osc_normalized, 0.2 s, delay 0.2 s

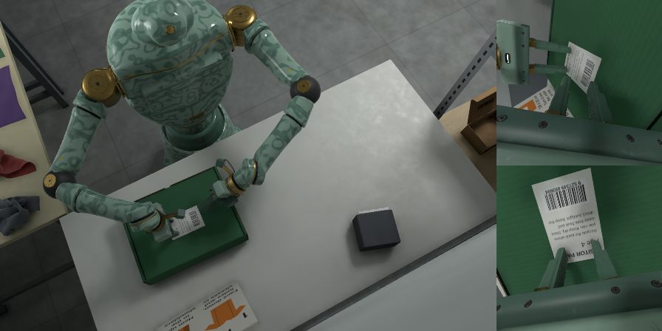R 518 -247 898, 2 20 -98, 100 -5 0, 37. L 519 -123 934, -3 -84 -55, 3 55 -84, 26. Base. Camera 938 -119 2210, -35 13 -93, 46 89 -5

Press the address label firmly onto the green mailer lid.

[0.000, 0.000, 0.000, 0.000, 0.000, 0.000, 0.32, -0.013, 0.115, 0.079, 0.000, 0.000, 0.000, -0.02, 0.000, 0.000, 0.000]
